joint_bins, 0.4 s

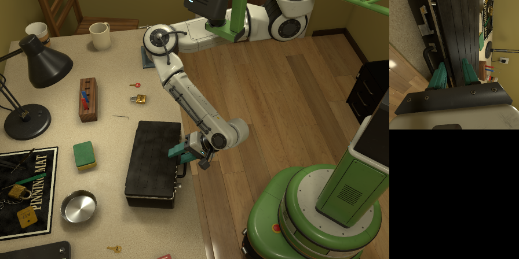R joints -42 86 -116 122 -142 108 46, 431 408 894, 65 41 -64, 54 35 77, 38. Torso joints 434. Camera 9 895 1876, 36 -49 -79, -81 -59 0

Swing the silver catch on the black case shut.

121 127 134 137 135 142 135 104 128
